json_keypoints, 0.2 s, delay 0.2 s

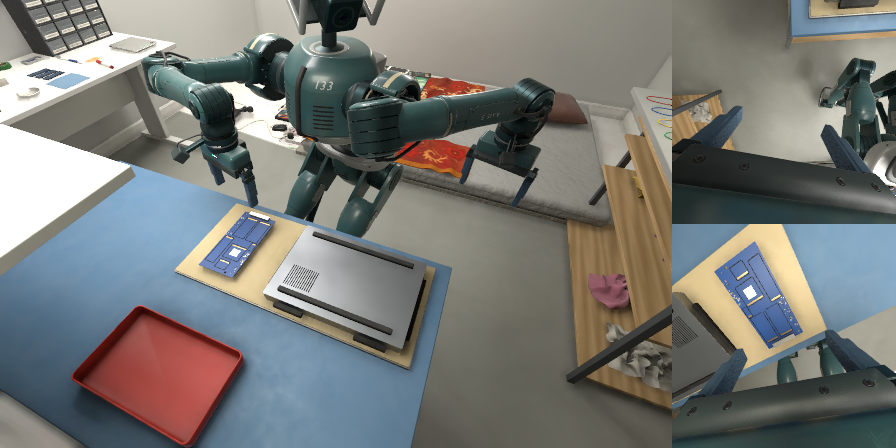R 415 41 140, 0 0 -100, 0 -100 0, 110. L 56 493 155, 0 0 -100, 0 -100 0, 110. Base. Camera 712 582 637, -53 -43 -73, -64 77 0
{"right": {"points": [414.6, 40.7, 260.5, 414.6, 105.7, 140.4, 414.5, -24.3, 140.5]}, "left": {"points": [55.5, 492.9, 274.8, 55.5, 428.0, 154.7, 55.5, 558.0, 154.8]}, "base": [0.0, 0.0, 0.000]}

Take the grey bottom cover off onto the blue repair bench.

{"right": {"points": [414.6, 41.0, 260.4, 414.6, 105.9, 140.3, 414.6, -24.1, 140.4]}, "left": {"points": [55.5, 493.3, 274.5, 55.6, 428.3, 154.5, 55.5, 558.3, 154.5]}, "base": [22.9, 51.1, 0.020]}
